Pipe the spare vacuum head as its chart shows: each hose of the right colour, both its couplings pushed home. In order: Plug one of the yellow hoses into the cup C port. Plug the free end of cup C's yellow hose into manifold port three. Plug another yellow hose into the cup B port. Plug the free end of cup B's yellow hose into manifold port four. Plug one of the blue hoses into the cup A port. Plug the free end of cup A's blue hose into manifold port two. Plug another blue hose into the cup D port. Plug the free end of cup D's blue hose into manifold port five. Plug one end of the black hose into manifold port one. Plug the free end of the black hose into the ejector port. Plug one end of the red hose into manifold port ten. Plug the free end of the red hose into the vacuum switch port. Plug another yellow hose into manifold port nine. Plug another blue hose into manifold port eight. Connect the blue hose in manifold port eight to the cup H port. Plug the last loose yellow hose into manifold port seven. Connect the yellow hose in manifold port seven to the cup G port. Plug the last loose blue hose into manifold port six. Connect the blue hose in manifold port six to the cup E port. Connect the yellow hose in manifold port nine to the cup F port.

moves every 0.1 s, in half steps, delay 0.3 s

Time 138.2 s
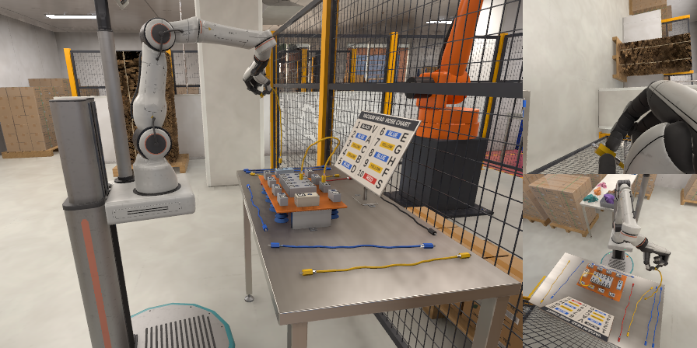C516 R503513638542575550424500564000t527553655i526581657m509565589r486561579l469560572e415460535

hold
hold
hold
hold
R483508493
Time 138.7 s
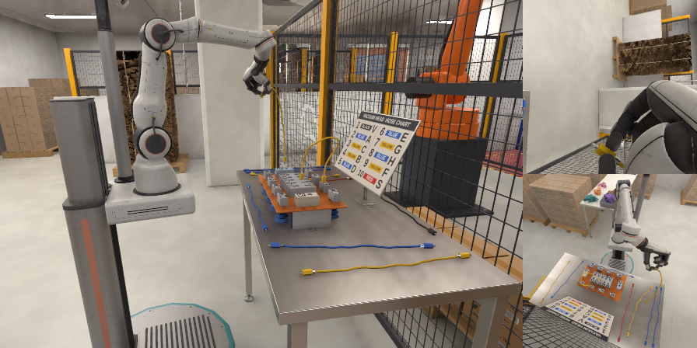C516 R503513638542575550424500564000t527553655i526581657m509565589r486561579l469560572e415460535

R468518489500498500500
R450528486
R438538483499498502500t501513492i501490495
R425550477
R418558473499498502500t502515491i502488494
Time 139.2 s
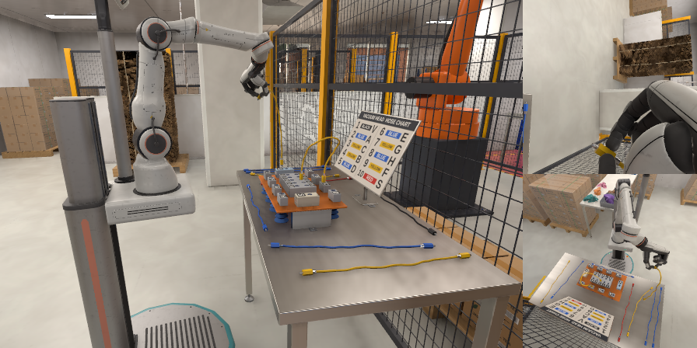C516 R497517637542575551423500564000t527553655i526581657m509565589r486561579l469560572e410459532

R422562468t502518490i503486493
R435564465500500500500t502520488i503484491
R460560464500504500500t502522487i503482490
R486556463500508500500t503524485i504480488
R516554459502514499500
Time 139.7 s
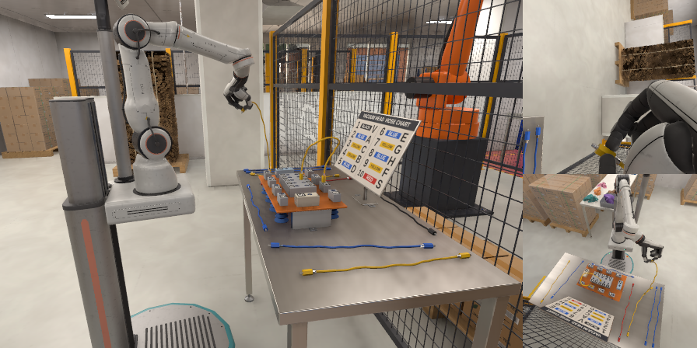C516 R479531631541576551423499563000t526553655i527581657m509565589r486561579l469560572e398459525

R540554453503518497500
R567554446502522494500
R587554443502526494500
R597548444504528495500
R601544443502530492500
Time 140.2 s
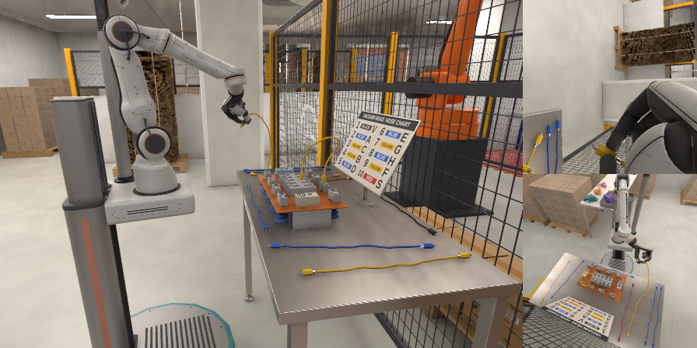C516 R484548618551573546433500574000t525553655i526581657m509565589r486561579l469560572e392460522

R605540442501530490500
R607538443503530490500
R609534443502530492500
R607532445500528492500
R602528448501528490500
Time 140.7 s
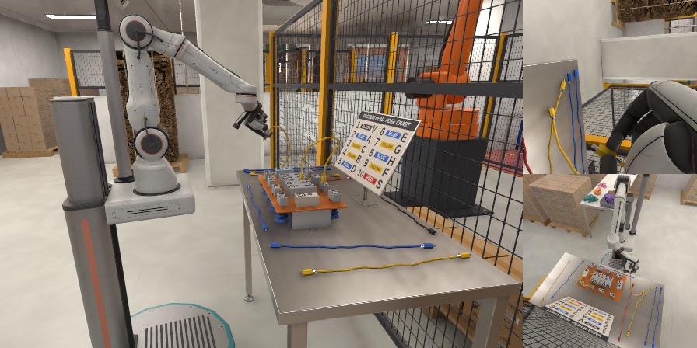C516 R513560602565568534454500589000t525553655i526581657m509565589r486561579l469560572e405459529

R593526451503526490500
R580520458502522492500
R566516464502518494500
R548510476500514494500
R534506483500510494500
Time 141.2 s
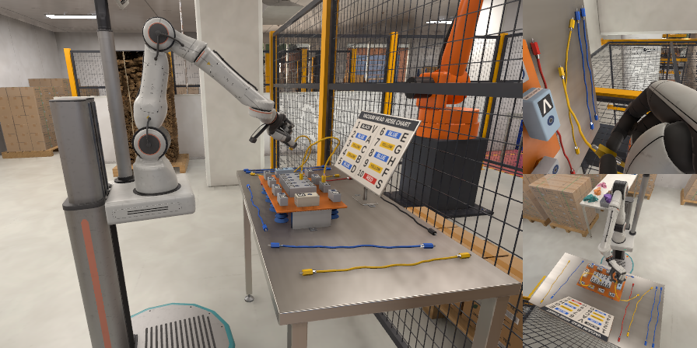C516 R539569588574564519476500597000t525553655i526581657m509565589r486561579l469560572e422461531

R517502490501506496500
Rt503522487i504481489r500501500
R500496500t503520488i504483490
Rt502516491i503487493m500500498r500501499l500501499
Rt501511494i500491495
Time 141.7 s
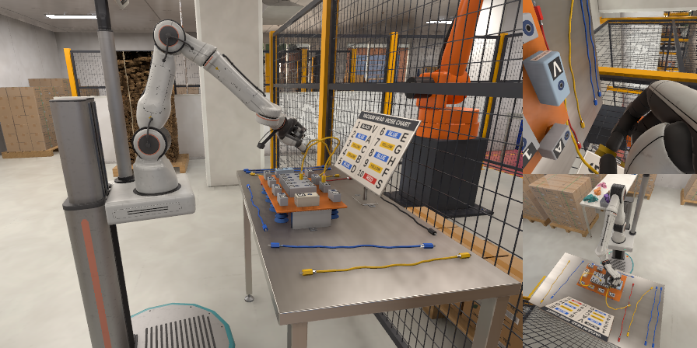C516 R548571584577562513483500599000t526553655i526581657m509565589r486561579l469560572e427462531

Rm500500499
Rm500500501l501499501
hold
hold
hold
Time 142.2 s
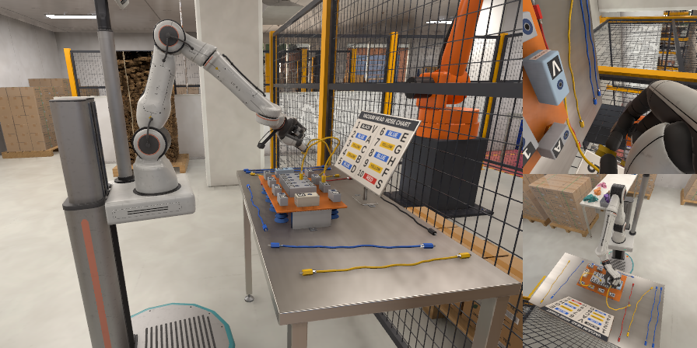C516 R548571584578562513483500599000t525553654i526581657m509565587r486562578l468560571e427462531

hold
R499498498501502498500
R501500496499508496500
R504502493498516491500r499500501
R507502490497522487500t502512493i501489494
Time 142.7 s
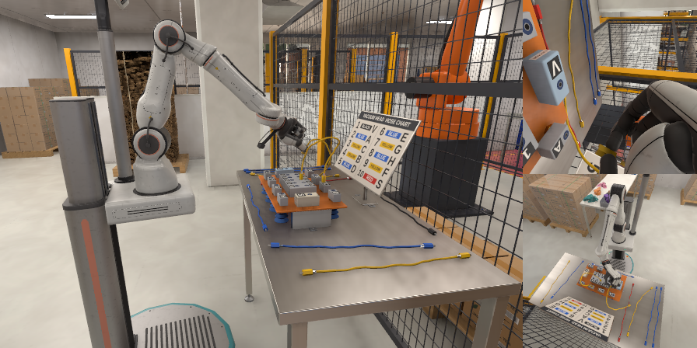C516 R548571584578561513484500599000t525553654i526581657m509565588r486562578l469559572e427462531

R506504487496526486500t503514492i502487493m500499501
R506506487496526486500t503517491i503485492
R505506489496524484500t504520489i504482490
R508506488496524484500t504522487i504480488
R508506488496524486500t503523486i501479487
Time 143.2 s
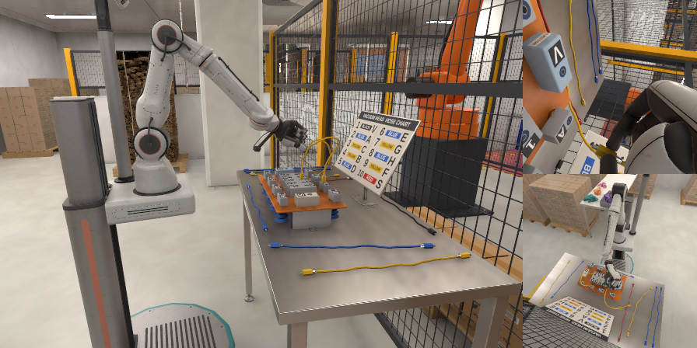C516 R551572581584553495504503600000t525553654i526581657m509564589r485562579l468559572e424462533

R510508486496524486500i499479486
R510510486496526484500i502478487
R513512485494528484500
R514516481495530482500i504479488
R519520476495530482500
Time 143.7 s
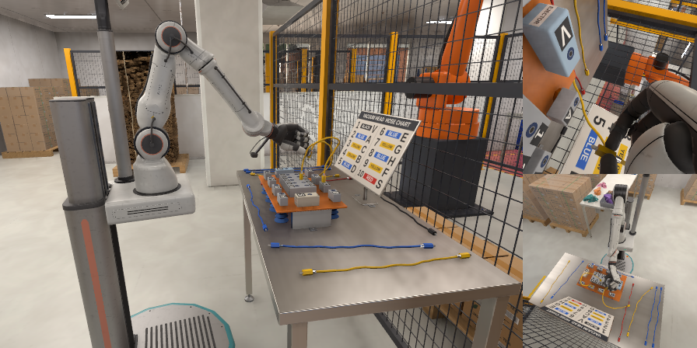C516 R554573576587542474527504596000t525554655i526581657m509564589r485562579l468559572e427463537

R520526472494528484500
R517530476495518488500
R509532482
R503522488499502498500t503522486i502479487
Rt503518489i502483490m500501499r500500499
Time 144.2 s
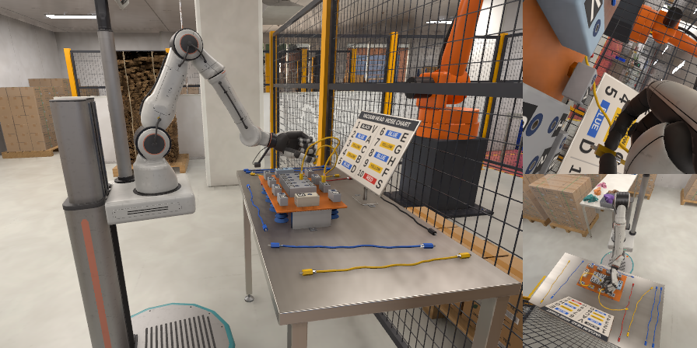C516 R558578570583530453549504587000t526554655i528581657m509564589r485562579l468559572e437467544

Rt502514492i500487493m500501498r500501498l500501499
R498500499t501511494i498490494
Rt501510494i496490494l501500500
Rt503511494i501490495m500500501r500499500
Ri501491495r500499501
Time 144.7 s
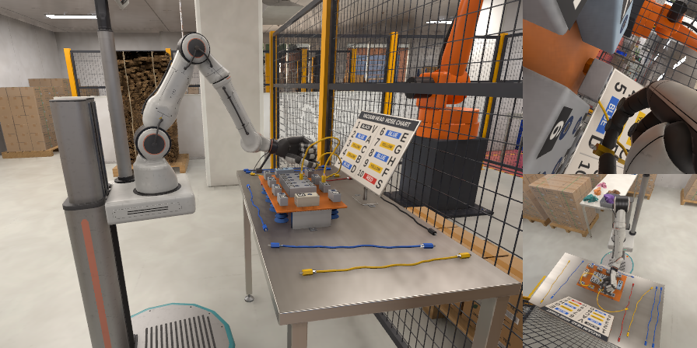C516 R559582568582528451550504586000t526554655i529581657m509565588r485562578l468560571e442470546

hold
hold
hold
R499510496
R499520496
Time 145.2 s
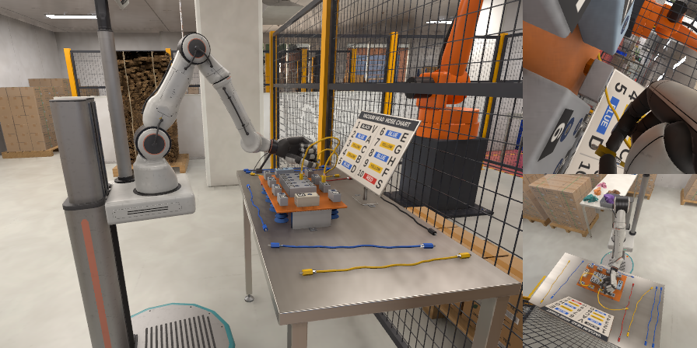C516 R559582568582528451550504586000t526553655i526581657m509565588r486561579l469560572e442470546

R499518496t502512493i502490495
R499508498t502511494i502491496
R497506497
R496506499
R494502498
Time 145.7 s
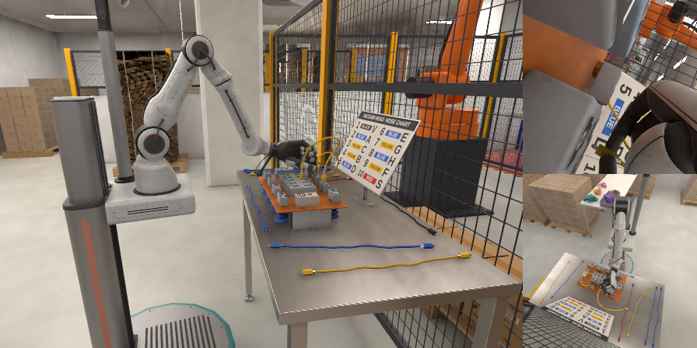C516 R559586567582528451550504586000t526553655i526581657m509565588r486561579l469560572e445472547

R492502498t502512493i501490494
R494504498t503515492i502487493m500499501
R498506499t504517491i503485492
R499508498t504519489i503483490
R497508497t504521488i503481489
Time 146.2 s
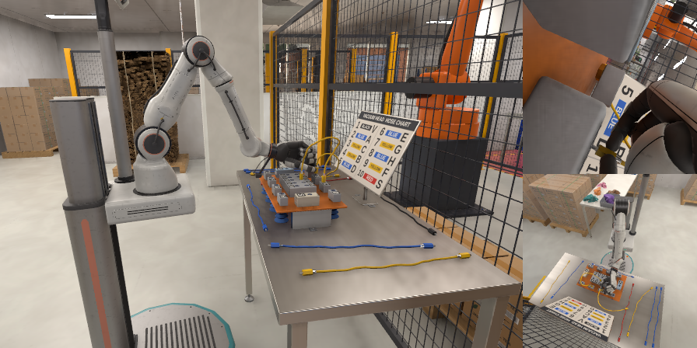C516 R558587567582528451550504586000t525553654i526581657m509565588r486561579l469560572e446472548

Rt505523486i504479487
Ri504479487
R493508496i500478486
R494506498
hold
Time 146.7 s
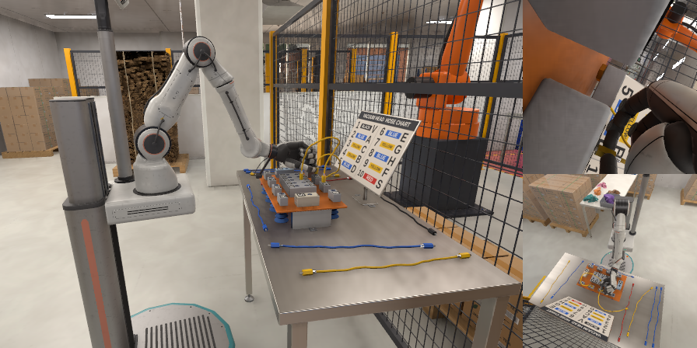C516 R559588567583528451550503586000t525554654i529581657m509564589r486561579l469560572e446473548

Ri504479487
hold
hold
hold
hold
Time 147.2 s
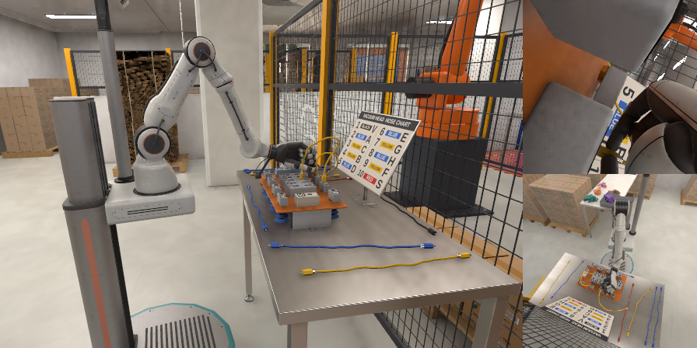C516 R558588567583528451550504586000t525554654i528581657m509564589r486561579l469560572e446473548

hold
R495506496
R492506498
R488510497
R489512495
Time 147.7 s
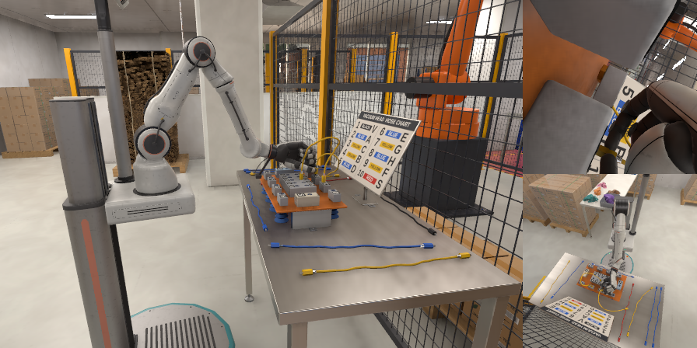C516 R558588567583528451550503586000t525554654i528581657m509564589r486561579l469560572e446473548

R491516493t506522487i502478486
R493520494
R493522496
R491522495
R493520496t504522487
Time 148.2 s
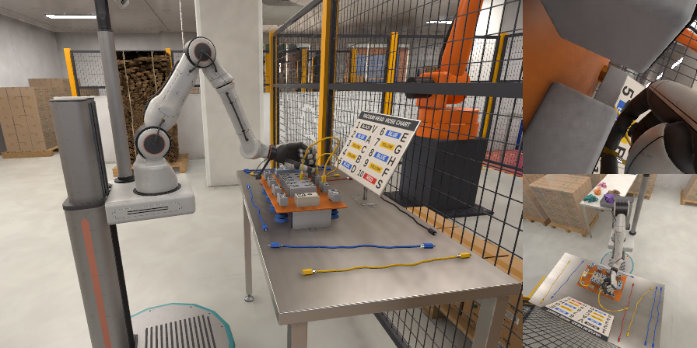C516 R558588567583527451550503587000t524554654i527581657m509564589r486561579l469560572e447473549

hold
hold
hold
R495514495
hold
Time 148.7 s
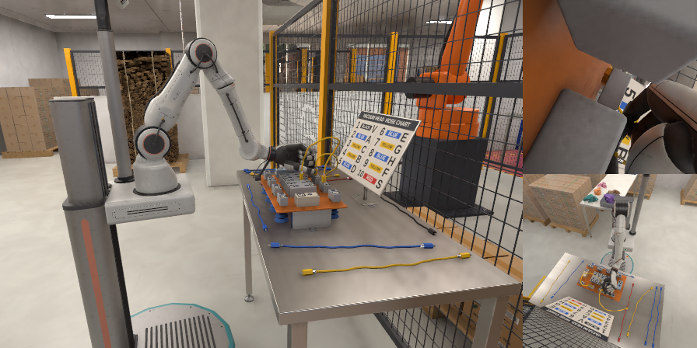C516 R558590567583528451550503586000t524554654i527581657m509564589r486561579l469560572e448474549

hold
hold
hold
R499502498
R501492498
